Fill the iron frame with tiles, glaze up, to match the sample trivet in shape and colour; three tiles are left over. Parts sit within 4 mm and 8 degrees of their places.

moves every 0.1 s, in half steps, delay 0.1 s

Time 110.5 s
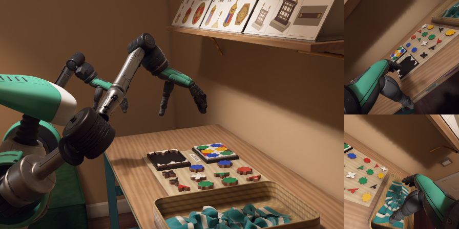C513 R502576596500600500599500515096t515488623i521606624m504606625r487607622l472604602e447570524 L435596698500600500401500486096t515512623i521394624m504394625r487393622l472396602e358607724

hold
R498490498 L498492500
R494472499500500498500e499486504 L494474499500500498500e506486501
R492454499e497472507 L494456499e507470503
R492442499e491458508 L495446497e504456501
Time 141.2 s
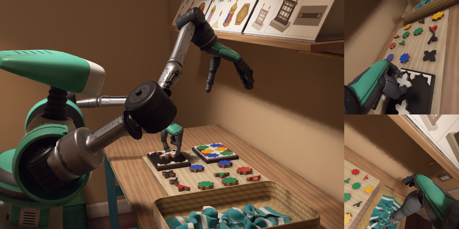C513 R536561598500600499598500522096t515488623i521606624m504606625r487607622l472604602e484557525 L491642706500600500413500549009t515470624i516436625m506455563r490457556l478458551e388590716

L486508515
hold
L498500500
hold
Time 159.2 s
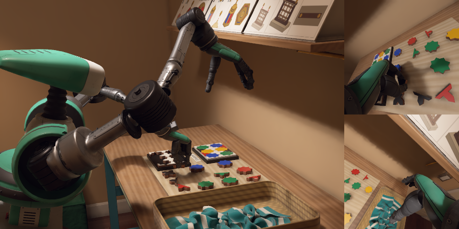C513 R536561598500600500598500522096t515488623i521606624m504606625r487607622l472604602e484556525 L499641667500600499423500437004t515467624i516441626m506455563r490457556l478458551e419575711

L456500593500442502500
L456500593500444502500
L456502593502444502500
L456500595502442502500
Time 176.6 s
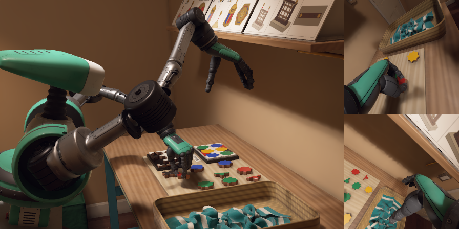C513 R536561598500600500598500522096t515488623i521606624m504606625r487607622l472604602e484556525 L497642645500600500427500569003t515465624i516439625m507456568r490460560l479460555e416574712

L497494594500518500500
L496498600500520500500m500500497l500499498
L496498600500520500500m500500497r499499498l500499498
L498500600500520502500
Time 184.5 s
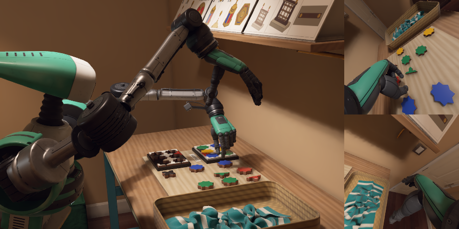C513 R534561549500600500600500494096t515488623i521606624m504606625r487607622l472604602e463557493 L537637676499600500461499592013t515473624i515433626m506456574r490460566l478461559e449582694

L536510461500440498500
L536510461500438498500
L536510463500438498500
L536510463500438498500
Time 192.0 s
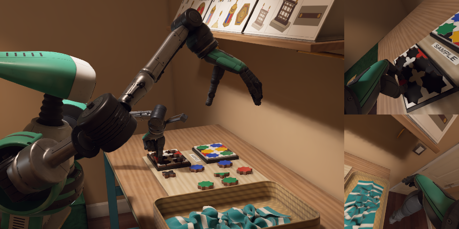C513 R534561549500600500600500494096t515488623i521606624m504606625r487607622l472604602e463557493 L478648707500600500528500404005t515469624i516442625m507455563r490458556l478458551e402602703

L500510498
L500510498
L500506500e498512498
L500500500e500502500
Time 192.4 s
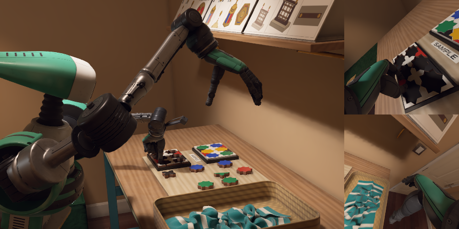C513 R534561549500600500600500494096t515488623i521606624m504606625r487607622l472604602e463557493 L478650707500600500528500404005t515469624i516442625m507455563r490458556l478458551e402602703

Le500492502
hold
Lt502488497i502509497r499499500
hold
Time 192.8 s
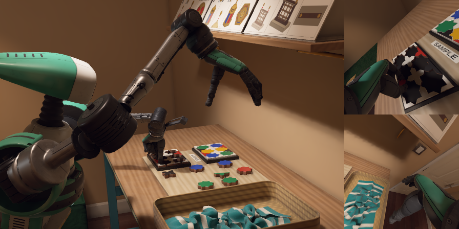C513 R534561548499600500600501494096t515488623i521606624m504606625r487607622l472604602e464557493 L478650707500600500528500404005t516469624i516442625m507455563r490458556l478458551e402602703

hold
L500498500t501490497i501509497
Lt500495499i500504499
Lt500501500i499500500
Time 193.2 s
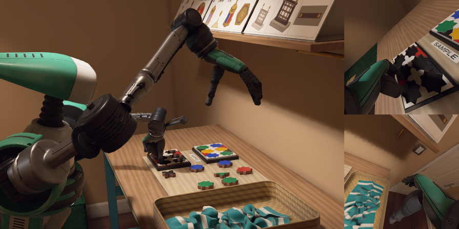C513 R534561548500600500600500494096t515488623i521606624m504606625r487607622l472604602e464557493 L478650706500600500528500404005t516468624i516442625m507455563r489457556l478458551e402602703

Li500499500
Lt500502500i500498500
Lt500502500i500498500
Lt500503500i500497500
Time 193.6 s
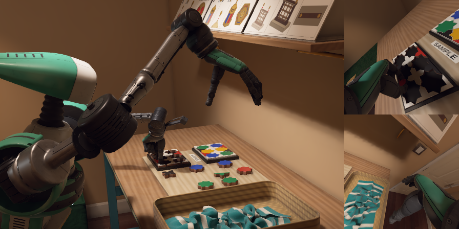C513 R534561549500600500600500494096t515488623i521606624m504606625r487607622l472604602e464557493 L478649707500600500528500404008t516470624i516440626m507455563r489457556l478458551e402602703

L500490500t500504500i500494500m500500502r500501501l500501501
L500476500t500505500i500493500m500499504r500500503l500500503
L498470500t499503500i499494500m500501505r500501504l500501504
L498470500m500502507l501503504e498486502
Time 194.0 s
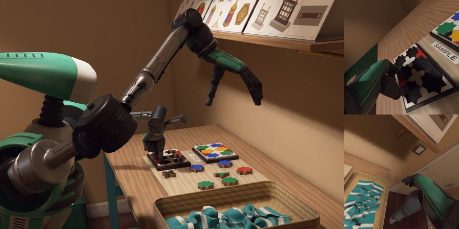C513 R534561549500600500600500494096t515488623i521606624m504606625r487607622l472604602e464557493 L478647707500600500528500404015t516475624i516434626m507454565r490458557l478459552e402602703

L500480500r501503504l501502505e500486502
Lm500501504r500502504e500492502
L500498500r500502503l501500502
Lm500500502r500500502l501500502
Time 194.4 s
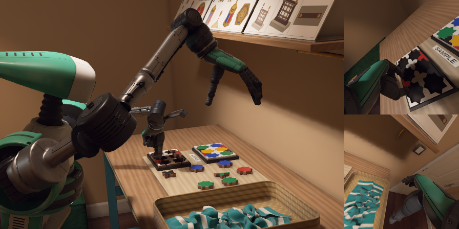C513 R534561549500600500600500494096t515488623i521606624m504606625r487607622l472604602e463557493 L478643707500600500528500404017t515476624i515431626m507457572r490460563l478461558e402600703

Lr500500502
Lt500501500i500498500l500500501
Lt500508502i499489502
Lt500521502i499478501
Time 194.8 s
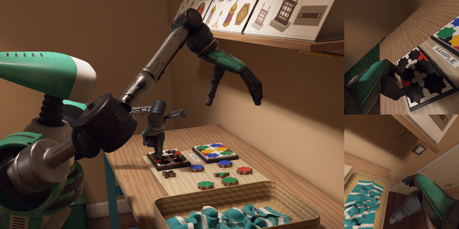C513 R534561549500600500600500494096t515488623i521606624m504606625r487607622l472604602e464557493 L478643707500600500528500404018t515476624i515430626m507457574r490460565l479461560e402600703

Lt500528500i500470498
Lt500527497i501476496r500499501
hold
hold
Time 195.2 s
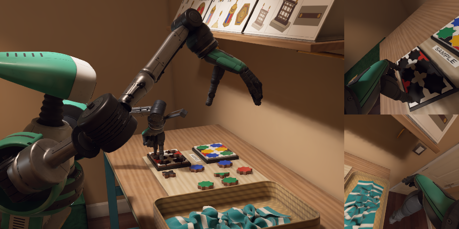C513 R534561549500600500600500494096t515488623i521606624m504606625r487607622l472604602e464557493 L478643707500600500528500404062t515504625i515399625m507457574r490460566l479461560e402600703

hold
hold
L513498496500506500500t501492501i500510502
L529496493500512500500t501486501i500516501e519502503
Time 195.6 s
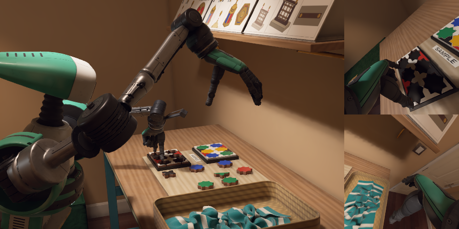C513 R534561549500600500600500494096t515488623i521606624m504606625r487607622l472604602e463557493 L478643707500600500528500404071t515512623i515395624m507457574r490460566l479461560e402600703

L549496489500518500500t500486500i500516496
L565496486500526498500t500488494i500513489
L578496484500532498500t500488487i500509487
L586496481500534500500t500490485i500503492
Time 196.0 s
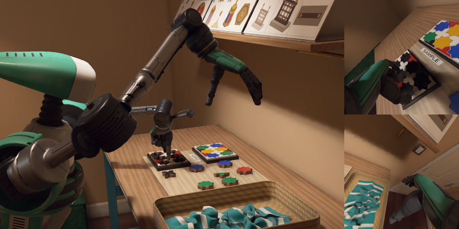C513 R534561549500600500600500494096t515488623i521606624m504606625r487607622l472604602e463557493 L488642704500600500514500401044t515495623i515415620m507457574r490460566l479461560e410599704

L592498479500536500500t500496491i500502494
L592500479500536498500t499499499i500503498r500500499
L592498479500536498500t500497501i501506498m500500498r500500498l500500498
L592498479502538498500t500499498i500500499m499500500r500501500l501500500
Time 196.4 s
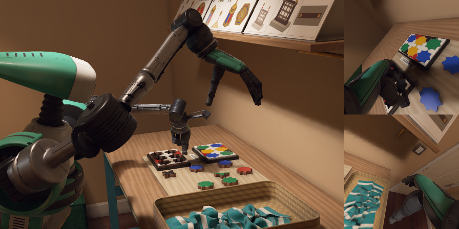C513 R534561549500600500600500494096t515488623i521606624m504606625r487607622l472604602e463557493 L507642700499600500488500401033t515486610i515421610m507457574r490460566l479461560e423594703

L592498479502538498500r500500501
L590500480500536498500t500501498r500500501l500500501e554470484
L582504483499532496500i500499500m500500501e550472483
L572508485499528496500
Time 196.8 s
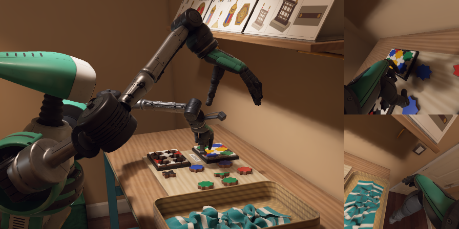C513 R534561549500600499600500494096t515488623i521606624m504606625r487607622l472604602e463557493 L527643696499600500461500408031t515485608i516421609m506457574r490460566l479461560e436587700

L555516488500522498500
L537516491500516498500e525488490
L517512495500508498500e511490494
hold
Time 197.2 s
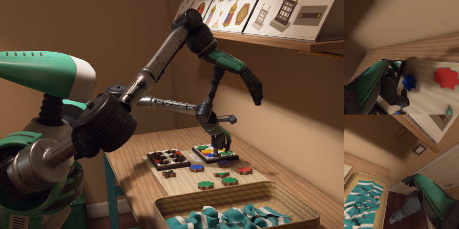C513 R534561548500600500600500494096t515488623i521606624m504606625r487607622l472604602e463557493 L540646693499600500446500416032t515485608i516421609m506457574r490460566l478461560e445584696

hold
hold
hold
L500522500500504500500
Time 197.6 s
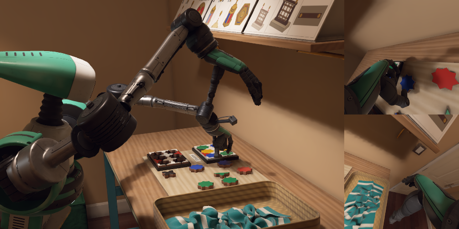C513 R534561549500600500600500494096t515488623i521606624m504606625r487607622l472604602e463556493 L540646693500600500446500416032t515485608i516421609m506457574r490460566l478461560e445583696

L500542500500506500500
L500540500500504500500
L500524500t501497499i501503499
L500512500t501495499i501505499
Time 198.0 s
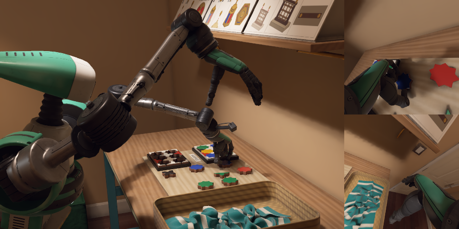C513 R534561549500600500600500494096t515488623i521606624m504606625r487607622l472604602e463557493 L541653693500600500443500418032t515485608i516421609m506457574r490460566l478461560e446584696

Lt501496499
Lt500502500i500505500
L500500500t500499499i500502499
Lt500496499i500504499m500500498r500500498l501500498
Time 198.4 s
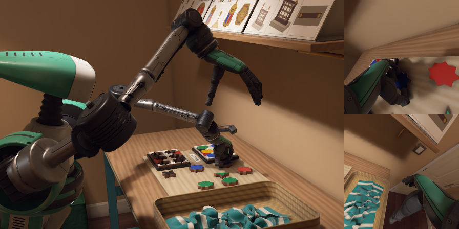C513 R534561549500600500600500494096t515488623i521606624m504606625r487607622l472604602e463556493 L541654693500600500443500418028t516484607i516426608m506457574r490460566l478461560e446584696

Lt501492498i501505498m500500497r500500497
Lt500493499m500500497r500500497l501500497
Lt500492498i501507498m500500497r500500497
L500498500t500493498m500500497r500500497l501500497
L500484500m500500497r500500497
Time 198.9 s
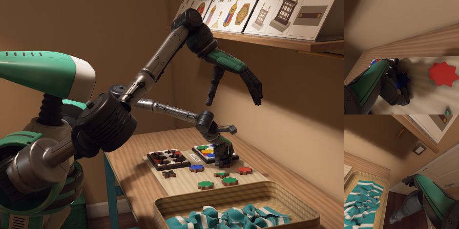C513 R534561548500600500600500494096t515488623i521606624m504606625r487607622l472604602e463556493 L541654693500600500443500418026t516482607i516425608m506457571r490460563l479461557e446584696

L498470500
L487464508500502500500m501500497r500500497l500500498
L475466519500504500500
L461470529500508500500m500500497l500499498
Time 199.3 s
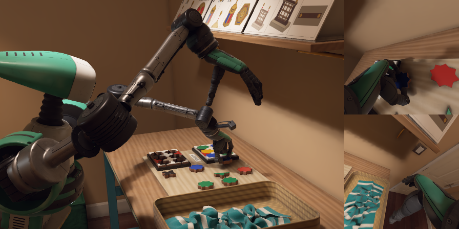C513 R534561548500600500600500494096t515488623i521606624m504606625r487607622l472604602e463556493 L540649693500600500443500418026t517482607i516425608m506457567r490460560l479461554e444584697

L446476540500510500500m500500497r500499498
L436486550500512500500
L429494557500514500500m500499498l500499499
L425500558500514500500r499499499
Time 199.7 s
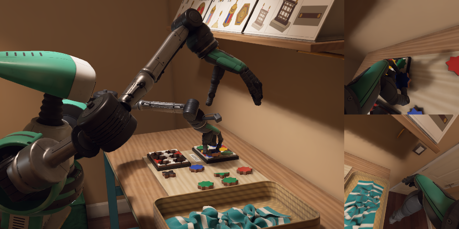C513 R534561549500600500600500494096t515488623i521606624m504606625r487607622l472604602e463556493 L529644702500600500437500422026t517482607i516425608m507457564r491460557l479460552e429590702

L423502558500514500500
L423502558500514502500
L425500558498514502500m500499500r500498499l500499499
L425500558500514500500
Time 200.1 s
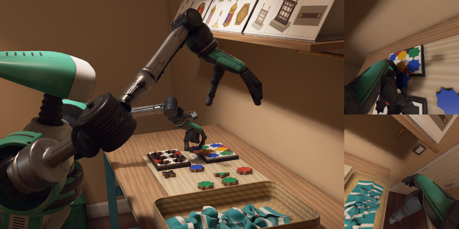C513 R534561549500600500600500494096t515488623i521606624m504606625r487607622l472604602e463556493 L512644715500600500429501430026t517482607i516425608m506456563r490459557l479459552e409605703

L427502558500514500500
L432506553500512500500
L443510545500510500500e456522481
L457514534500508502500e467510488
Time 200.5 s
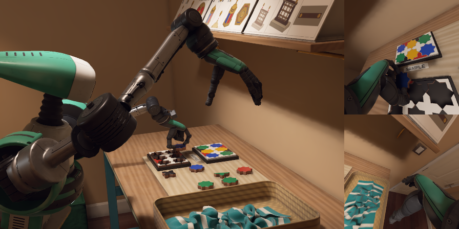C513 R534561549500600500600500494096t515488623i521606624m504606625r487607622l472604602e463556493 L498644726500600500423500436027t517482607i516425608m506455563r490457556l478458551e395615698

L470516524500506502500
L484510513
hold
hold
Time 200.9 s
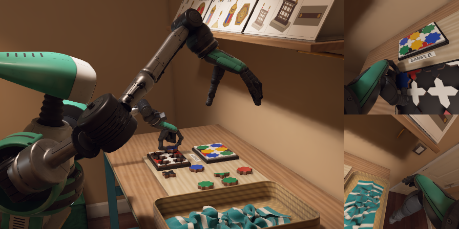C513 R534561549500600500600500494096t515488623i521606624m504606625r487607622l472604602e464557493 L490648733500600500419500441027t517482607i516425608m506455563r490457556l478458551e390617696

hold
hold
Lt499494498
L500500500500502500500
L500504500
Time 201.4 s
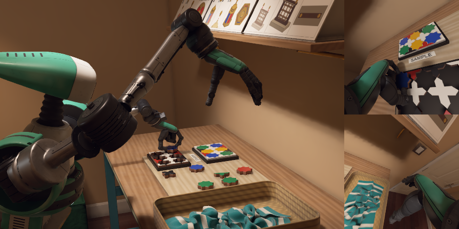C513 R534561549500600500600500494096t515488623i521606624m504606625r487607622l472604602e464557493 L490648733500600500419500441027t516482607i516425608m506455563r490457556l478458551e390617696

L500508500
L500510500
L500510498
L500506500
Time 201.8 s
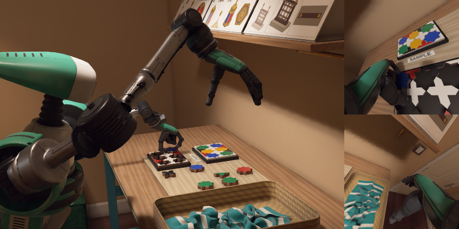C513 R534561549500600500600500494096t515488623i521606624m504606625r487607622l472604602e464557493 L490649733500600500419500442027t516482607i516425608m506455563r490457556l478458551e390617696

hold
L500500500
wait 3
L498500500t499497499i501504499
L498502500t501500500i500501500
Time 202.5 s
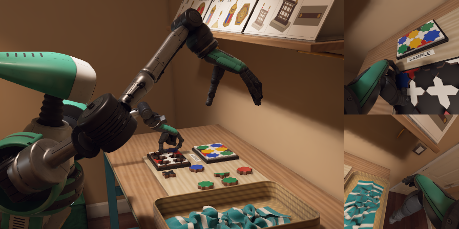C513 R534561549500600500600500494096t515488623i521606624m504606625r487607622l472604602e464557493 L490650733500600500419500441027t516482607i516425608m506455563r490457556l478458551e390617696

Lt500501500i500499500
Lt499502500i500498500
L500500500t499503501i500497500
Lt500502500
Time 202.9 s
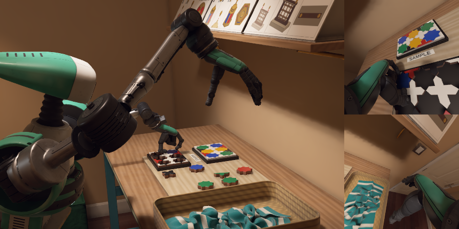C513 R534561549500600500600500494096t515488623i521606624m504606625r487607622l472604602e464557493 L490650733500600500419500441029t516483607i516424608m506455563r490457556l478458551e389618695

L500498500t500501500i499497500
L500486500t500502502i499498501
L500472498i499498502m500500501r500500501l500500501
L501474484t500501501m500501505r500501504l500502504
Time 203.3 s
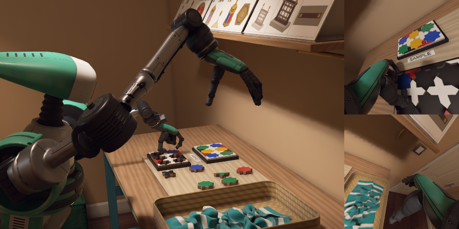C513 R534561549500600500600500494096t515488623i521606624m504606625r487607622l472604602e464557493 L490649733500600500419500441033t516485608i516421608m506455563r490457556l478458551e390617696

L504486467m500502507l500501503
L505492446500502500500t500500499i500501499m500502508r500502506l501502505
L507494428m500500506r500500504l500500503e491498497
L510496411500502500500m500500504r500500504l500500503e494496499
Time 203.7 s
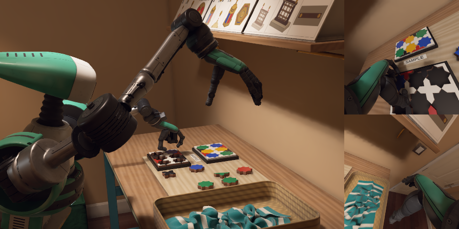C513 R534561549500600500600500494096t515488623i521606624m504606625r487607622l472604602e464557493 L490646726500600500419500442032t516486609i515420609m506457570r490459560l478460555e389618695

L512498398500504500500r500500502l500500502e500494502
L512500396500504500500r500500502
L512500394498504500500m500500501r500500502l501500501
L512498394498504500500r500501501l501500501
